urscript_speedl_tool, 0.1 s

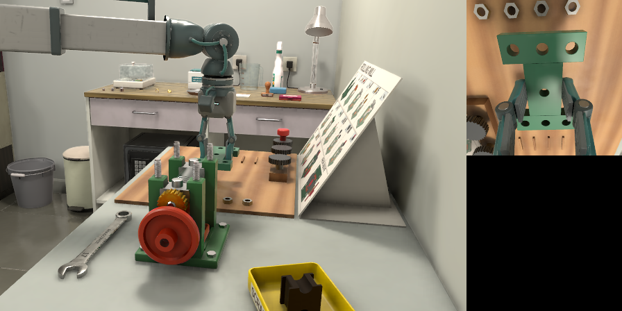R -28 253 883, 0 100 0, -99 0 15, 40. Base. Camera 336, 1 28 96, 100 -3 0

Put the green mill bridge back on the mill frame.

speedl(in_tool([0.162, -0.005, -0.167, 0.00, 0.00, 0.00]), a=5)
rq_move(176)
set_base([0.000, 0.000, 0.00])
